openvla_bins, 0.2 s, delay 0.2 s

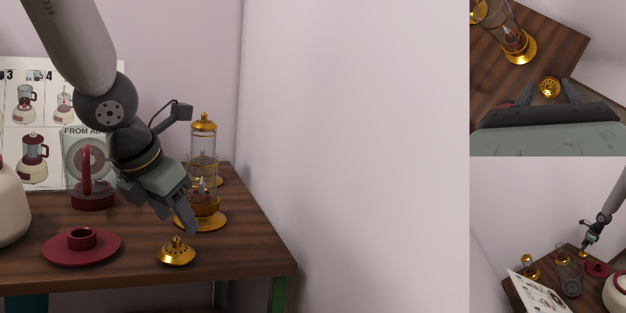R -89 95 668, 30 73 61, 73 23 -64, 55. Camera 1106, 5 -96 -29

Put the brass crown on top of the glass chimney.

128 136 131 128 128 128 129
